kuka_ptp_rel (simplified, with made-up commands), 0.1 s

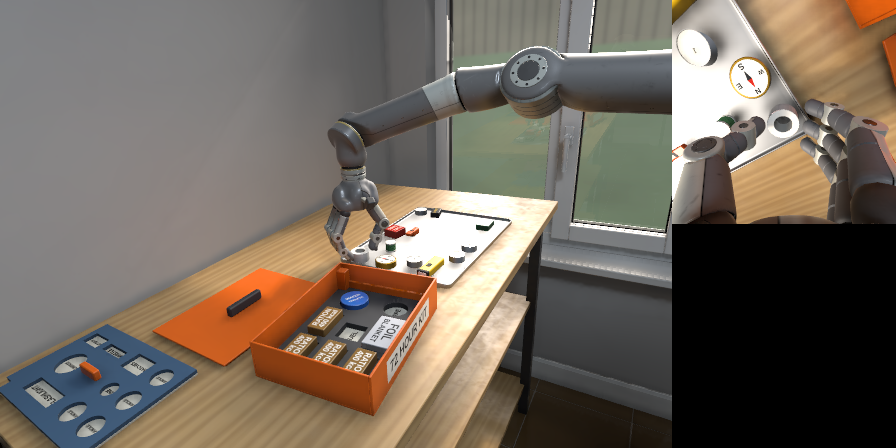R joints 8 81 30 32 -56 85 -69, 829 -2 43, 0 0 -100, 61 79 0, 51, tips 0 -38 175, 30 36 178, 0 36 178, -30 36 178. Torso joints 860. Base. Camera 260 825 484, 57 -74 -35, -81 -58 -9

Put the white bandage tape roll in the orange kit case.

PTP_REL {A1 -0.05, A2 0.09, A3 -0.02, A4 -0.05, A5 0.01, A6 -0.04, A7 0.04}
GRIP(50.8)
